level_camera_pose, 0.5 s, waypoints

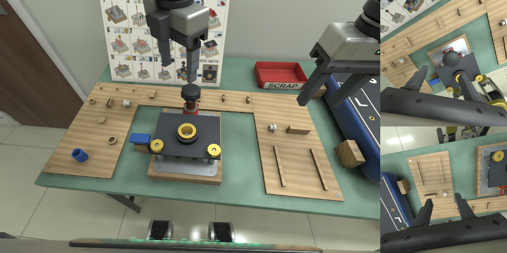R 241 224 220, -1 100 0, -100 -1 3, 50. L -25 223 311, 0 100 -1, 71 0 -71, 70. Base. Head 2 55. Camera 432, 0 82 57, 100 0 0
R560556305499600500400499503050 L494556328500600499571500429070 B500500500 E500500

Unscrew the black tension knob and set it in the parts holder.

R567558305500600500400500503050 L500557329500600500568500427070 E501500
